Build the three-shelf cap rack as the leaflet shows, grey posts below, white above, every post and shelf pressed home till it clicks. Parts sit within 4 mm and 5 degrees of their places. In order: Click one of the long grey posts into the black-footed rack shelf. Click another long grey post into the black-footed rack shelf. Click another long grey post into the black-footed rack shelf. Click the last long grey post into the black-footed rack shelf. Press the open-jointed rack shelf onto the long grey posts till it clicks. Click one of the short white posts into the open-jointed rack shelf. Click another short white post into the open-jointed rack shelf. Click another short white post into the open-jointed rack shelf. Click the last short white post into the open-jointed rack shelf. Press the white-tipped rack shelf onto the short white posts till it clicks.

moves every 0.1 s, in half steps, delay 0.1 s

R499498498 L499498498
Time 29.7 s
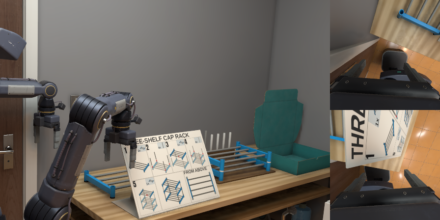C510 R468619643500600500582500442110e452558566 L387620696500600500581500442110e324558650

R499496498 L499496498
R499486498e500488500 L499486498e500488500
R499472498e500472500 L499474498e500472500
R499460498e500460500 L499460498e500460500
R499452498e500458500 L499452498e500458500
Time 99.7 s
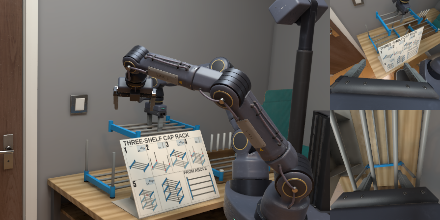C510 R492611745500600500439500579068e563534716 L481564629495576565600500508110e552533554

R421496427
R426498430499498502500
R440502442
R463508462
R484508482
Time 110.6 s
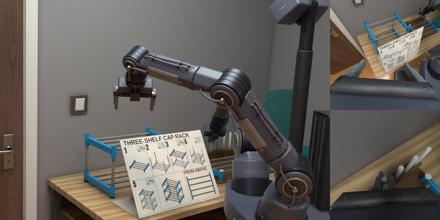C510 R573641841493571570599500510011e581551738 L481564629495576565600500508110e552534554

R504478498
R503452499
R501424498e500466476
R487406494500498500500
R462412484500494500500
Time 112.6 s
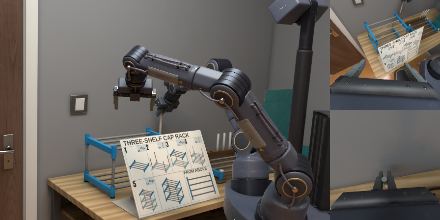C510 R498602809462571559584500555011e563533714 L481564629495576565600500508110e552533554

R410474434500480500500
R414474431500480500500
R413474429499480502500
R415472425499482502500
R418472422500480500500
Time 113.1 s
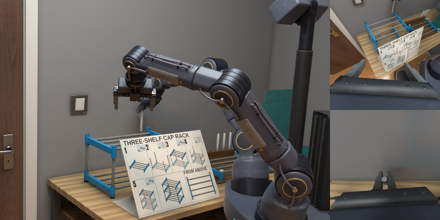C510 R471595789451571550572500570011e556532708 L481564629495576565600500508110e552533554

R419470420502480501500
R422472420502482501500
R424474417500482500500
R424472412500480500500
R429472413500480500500
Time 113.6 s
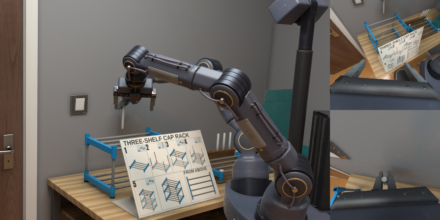C510 R452589770444571542560500580011e551533704 L481564629495576565600500508110e552533554

R430472411500480500500
R432472408499480502500
R433474406499482502500
R434474404500482500500
R438474407502482501500
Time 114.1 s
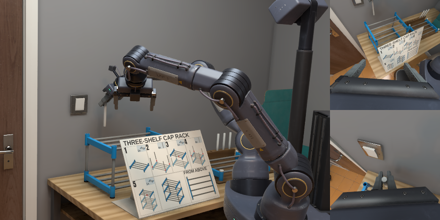C510 R431582744437571531544500590011e542536697 L481564629495576565600500508110e552533554

R439480408502482501500
R447496418500484500500
R463512441500488500500
R481524470
R497520491
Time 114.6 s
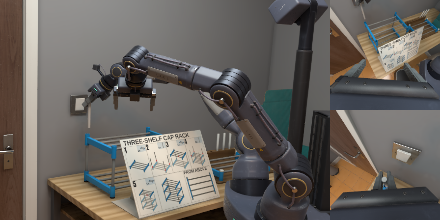C510 R419583727433571524533499594011e534541693 L481564629495576565600500508110e552533554

R504510498
hold
hold
hold
R501510498
R499520497
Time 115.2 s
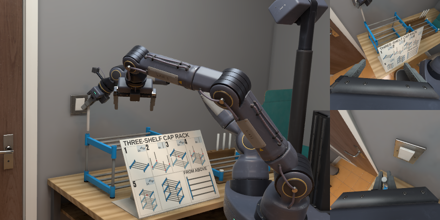C510 R419585727433571523533500594011e534541693 L481564629495576565600500508110e552533554

R501524498
R502522497
R504528498
R504534498
R503534499
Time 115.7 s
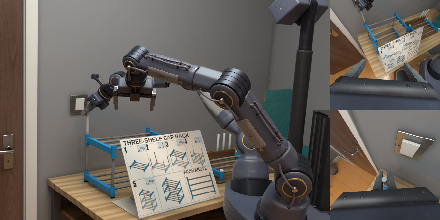C510 R419593727433571523533500594011e533542693 L481564629495576565600500508110e552533554

R503530499
R503538499
R501548498
R500548500
R500546500
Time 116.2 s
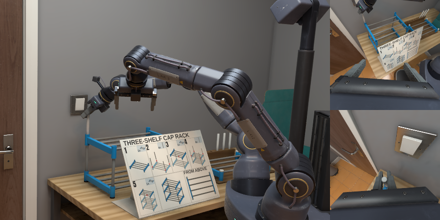C510 R419593727432569524533500594011e533541693 L481564629495575565600500508110e552533554

R500540500
R500532500
R500522500
R500516500
R500514500
hold
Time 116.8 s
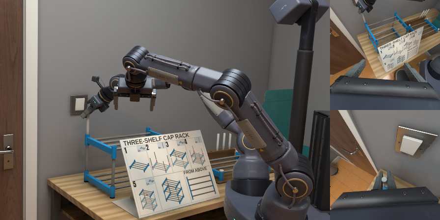C510 R419594727433570524533500594011e533542693 L481564629495576565600500508110e552534554

R503512499
hold
R503512499500500500521
hold
hold
hold
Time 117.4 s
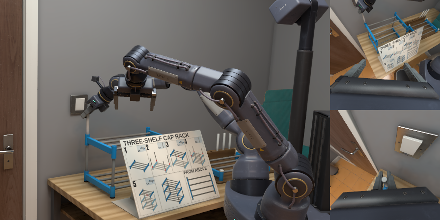C510 R419595727433571523533500594018e533542693 L481564629495576565600500508110e552533554

hold
hold
R505492496
R508484496
R513468495
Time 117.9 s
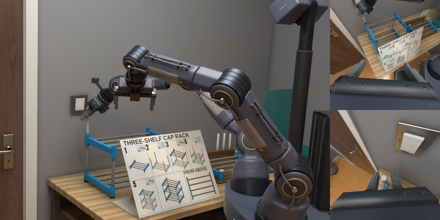C510 R419595727433571523533500594032e534541693 L481564629495576565600500508110e552533554

R527440492
R542422492
R565420508500506500500
R584440526499512497500
R595474545498516499500
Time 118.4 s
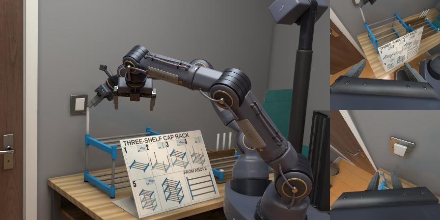C510 R429579727434570525535500594032e542533692 L481564629495576565600500508110e552533554

R598506559497518498500
R597526567497520498500
R593528566498522499500
R594528564499520497500
R596530565499520497500
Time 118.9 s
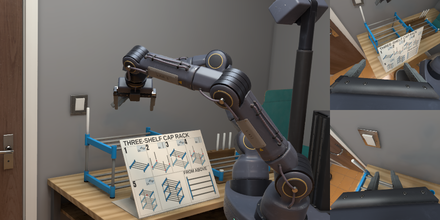C510 R456583745441572536552501585032e562523695 L481564629495576565600500508110e552533554

R596530568497522498500
R593528566497522498500
R595530567498520499500
R594530564498520499500
R596528565498520499500
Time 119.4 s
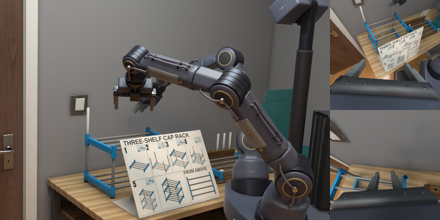C510 R481592763449574544568502574032e572520697 L481564629495576565600500508110e552533554

R597528567498520499500
R597530567498520496500
R596530565498522496500
R596528565498522499500
R597530564498520499500
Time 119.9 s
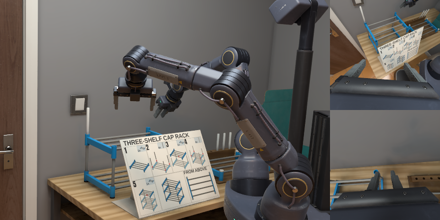C510 R505600781460575552580502560032e577520699 L481564629495576565600500508110e552533554

R597528564498520499500
R594530564498520499500
R596530565498520499500
R597530567499522497500
R597528567499522497500
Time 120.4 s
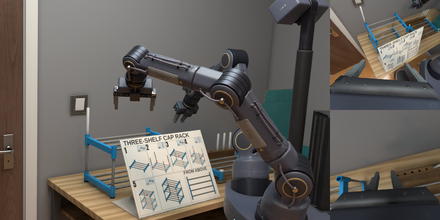C510 R530608798471577557590502544032e576523704 L481564629495576565600500508110e552533554

R596528565498520499500
R595528563498520499500
R595528563498520499500
R597530564497520498500
R597530564498520499500
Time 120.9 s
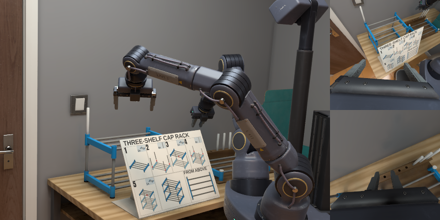C510 R552616814481578560596502528032e575527712 L481564629495576565600500508110e552533554

R597530564498522499500
R595528563498522499500
R592526560499520497500
R586526554499518497500
R562518537500512500500
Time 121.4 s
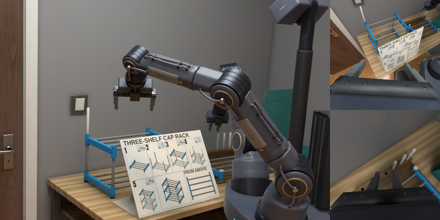C510 R579624832495580560600500508032e576540728 L481564629495576565600500508110e552533554

R539510524500508500500
R519502511
hold
hold
hold
R502506504
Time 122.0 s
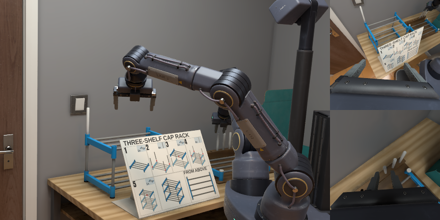C510 R584626836497580560600500505032e577543731 L481564629495576565600500508110e552534554

R502516511
R501532523
R499542533
R500550536
R501548534
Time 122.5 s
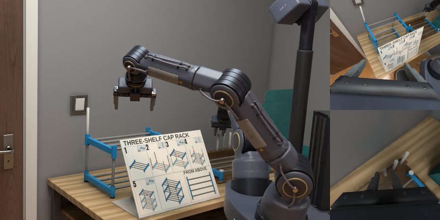C510 R583634842497580560600500505032e577553738 L481564629495576565600500508110e552534554

R501536527
R500524517
R503510507
hold
R503496499
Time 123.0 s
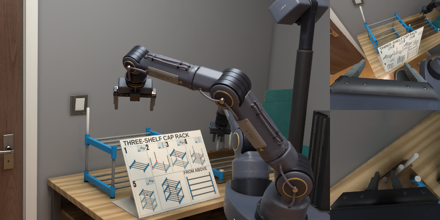C510 R583641847497580560600500505032e577560742 L481564629495576565600500508110e552533554

hold
R503498499500500500468
hold
hold
hold
hold
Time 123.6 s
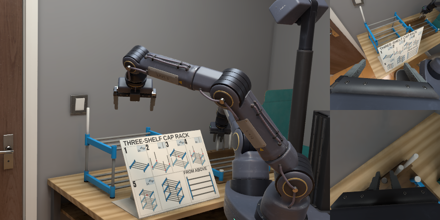C510 R583641847497580560600500505012e577560742 L481564629495576565600500508110e552534554

hold
R502494497
R501482498
R501466498
R501436498
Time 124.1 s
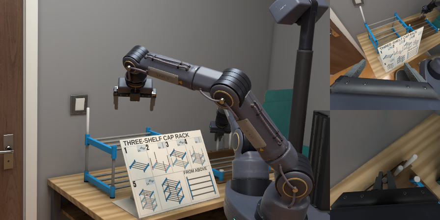C510 R583638847497580560600500505011e577558741 L481564629495576565600500508110e552534554

R502410497
R494394491500498500500
R484392484500496500500
R463400470500492500500
R443416456500486500500
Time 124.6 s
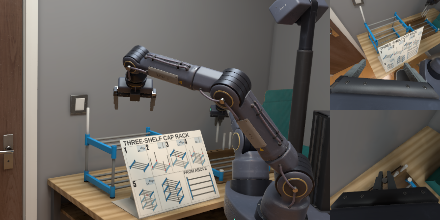C510 R580615845496580560600500507011e576549735 L481564629495576565600500508110e552533554

R425442444500482500500
R413462436500480500500
R408474432499478502500
R409478431499478502500
R409478428500478500500
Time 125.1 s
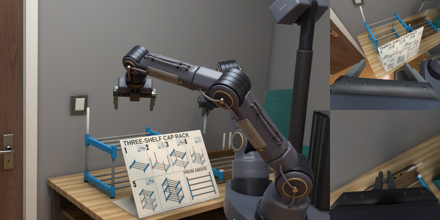C510 R556603828484580558597500526011e573533719 L481564629495576565600500508110e552534554

R410478426500478500500
R413478426499478502500
R417478424500478500500
R416476421500478500500
R417476419500478500500
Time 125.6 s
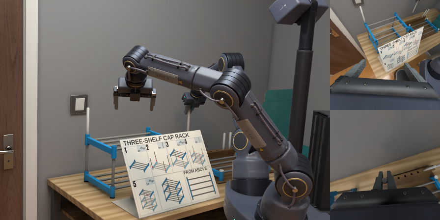C510 R533597808473579555590500545011e575524707 L481564629495576565600500508110e552533554

R418478415499476502500
R421478414497476501500
R423478411498476499500
R426478410500478500500
R425478408500478500500
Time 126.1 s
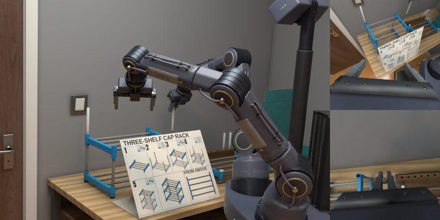C510 R511592786463580547578500562011e580520700 L481564629495576565600500508110e552533554

R429476408500476500500
R432476408500476500500
R435478404499476502500
R434478402499478502500
R438476402500478500500
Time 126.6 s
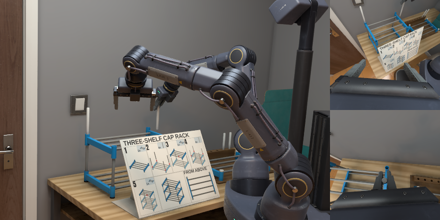C510 R493586762453580538564500577011e583519697 L481564629495576565600500508110e552533554

R441476399500478500500
R440476396500476500500
R444478394500476500500
R447478393499476502500
R452478397499478502500
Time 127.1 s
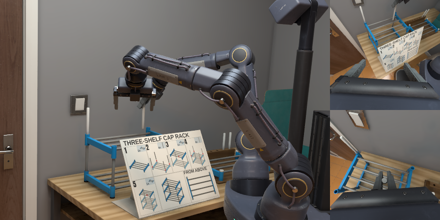C510 R477581735447580528546500589011e582518697 L481564629495576565600500508110e552533554

R451476391500478500500
R454478391500478500500
R455478392500478500500
R458478391500478500500
R460480388500478500500
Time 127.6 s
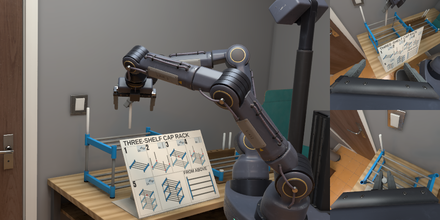C510 R464576707443580517528500596011e576519695 L481564629495576565600500508110e552533554

R462482389499478502500
R465492396499478502500
R469522411500482500500
R478552437500488500500
R489556466499492502500
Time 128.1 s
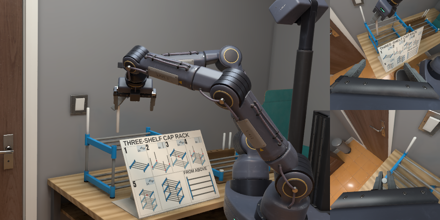C510 R455579683441580507512500599011e566520692 L481564629495576565600500508110e552533554

R501540488
R506518499
hold
R503500499
hold
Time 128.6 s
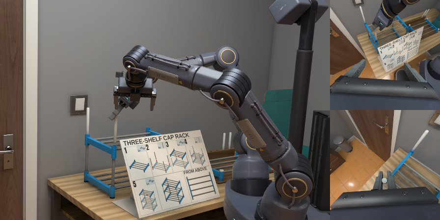C510 R455585682440580506510500600011e565521692 L481564629495576565600500508110e552533554

R501500498
R499506497
R498516496
R499520497
R501522498
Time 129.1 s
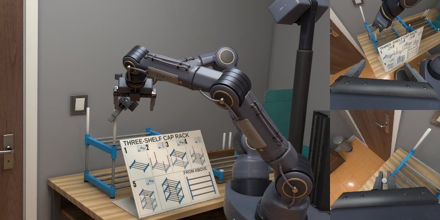C510 R454588681440580506510500600011e564521692 L481564629495576565600500508110e552533554

R503524499
R503530499
R503532499
R503528499
R503526499
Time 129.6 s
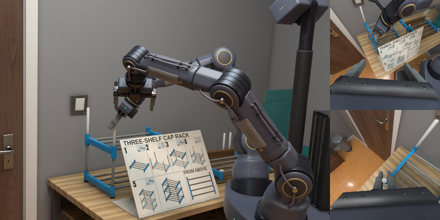C510 R454594681439579506510500600011e562522692 L481564629495576565600500508110e552533554

R503534499
R502536501
R502534501
R502528501
R502522501
R502516501
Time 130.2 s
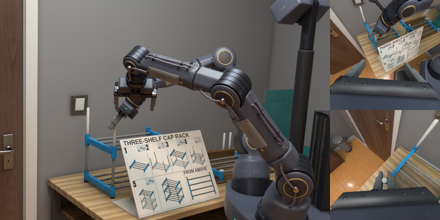C510 R454594681439579506510500600011e562522691 L481564629495576565600500508110e552534554

R502510501
hold
hold
R503510499501500498521
hold
hold
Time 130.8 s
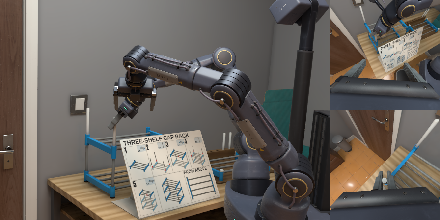C510 R454594681439579506510500600011e562522691 L481564629495576565600500508110e552534554

hold
hold
hold
R506492499
R507484500
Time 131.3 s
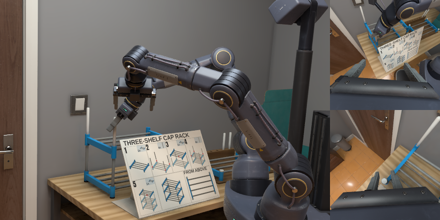C510 R454596681440580506510500600032e562522691 L481564629495576565600500508110e552533554

R511470498
R519442496
R530420499
R538414516500504500500
R541428540500510500500
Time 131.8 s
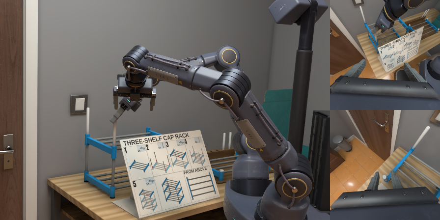C510 R457585681440580506510500600032e568520692 L481564629495576565600500508110e552533554

R538462572500514500500
R534500599500518500500
R531522611502520501500
R529524610502520501500
R530524605502520501500
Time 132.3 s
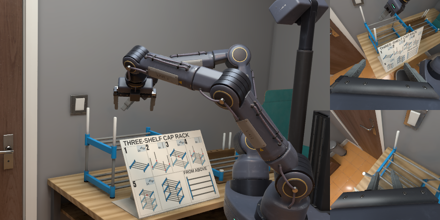C510 R467578704441579515524499597032e580518696 L481564629495576565600500508110e552533554

R530524605500520500500
R533524607500520500500
R535524604502520501500
R539524602502520501500
R544524603502522501500
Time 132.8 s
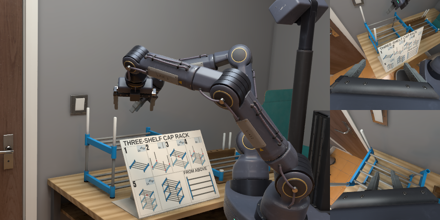C510 R475585732445579526541499591032e581519697 L481564629495576565600500508110e552533554

R547526605502522501500
R548526600502520501500
R553526599502522501500
R558524596500522500500
R561524592500522500500
